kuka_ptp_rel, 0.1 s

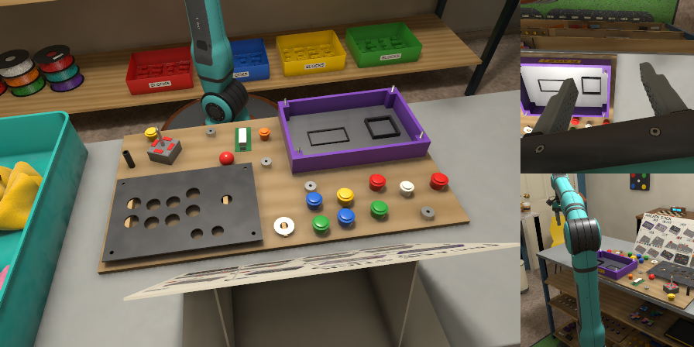R joints -38 -7 88 0 98 43, 456 320 318, 0 0 -100, 9 100 0, 69. Camera 1074 -307 610, -61 25 -75, 45 89 -6

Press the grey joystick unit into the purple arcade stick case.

PTP_REL {A1 2.25, A2 -1.29, A3 1.78, A4 0.08, A5 -0.48, A6 -1.02}
